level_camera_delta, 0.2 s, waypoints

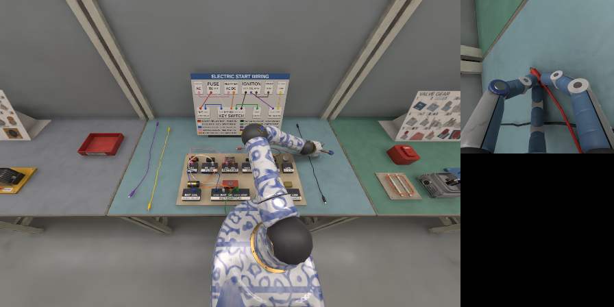R 533 749 553, 68 61 40, -53 79 -31, 8, tips 0 -8 146, 12 7 147, -12 7 146. Base. Head 0 55. Camera 769, 0 82 57, 100 0 0

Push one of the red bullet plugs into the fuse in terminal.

R501505502500500500499i500500499m500500500 B500500500
